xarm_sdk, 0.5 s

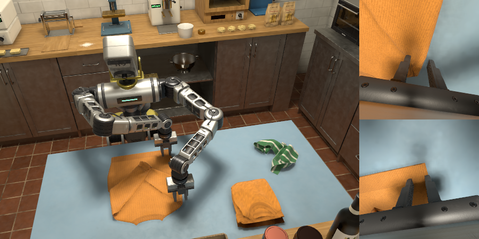R 236 145 834, -1 0 -100, 0 100 0, 25. L 523 164 835, 0 0 -100, 0 100 0, 36. Base. Camera 1356 33 1932, -78 13 -62, 18 98 -2
right.set_servo_cartesian([236.2, 145.1, 834.3, -180.0, -0.4, 179.9])
right.set_gripper_position(194)
left.set_servo_cartesian([522.9, 164.2, 835.3, -179.8, -0.2, -180.0])
left.set_gripper_position(277)
base.move(0.0, 0.0, 0.0)

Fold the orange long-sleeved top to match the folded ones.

right.set_servo_cartesian([235.9, 142.0, 832.2, -179.9, -0.3, 179.9])
right.set_gripper_position(102)
left.set_servo_cartesian([522.5, 160.5, 831.2, -180.0, 0.2, -180.0])
left.set_gripper_position(141)
base.move(-0.1, 0.0, 0.0)
